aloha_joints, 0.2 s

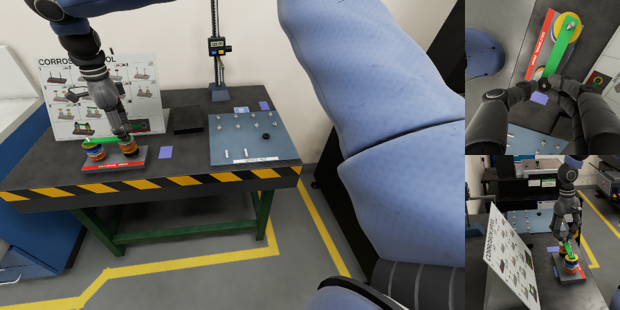R joints 116 11 -106 94 -77 24 168, 751 88 127, 0 0 -100, 100 7 0, 16, tips 0 -20 176, 15 19 178, -15 19 177. Torso joints 510. Base. Camera 133 -34 530, 67 -27 -69, -38 -93 0
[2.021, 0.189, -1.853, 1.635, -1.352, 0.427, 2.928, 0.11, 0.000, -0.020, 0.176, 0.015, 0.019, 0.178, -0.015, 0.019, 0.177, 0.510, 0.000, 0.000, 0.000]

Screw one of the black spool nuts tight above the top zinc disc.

[2.023, 0.189, -1.857, 1.636, -1.347, 0.428, 2.926, 0.01, 0.000, -0.014, 0.174, 0.015, 0.015, 0.177, -0.015, 0.014, 0.176, 0.510, 0.000, 0.000, 0.000]
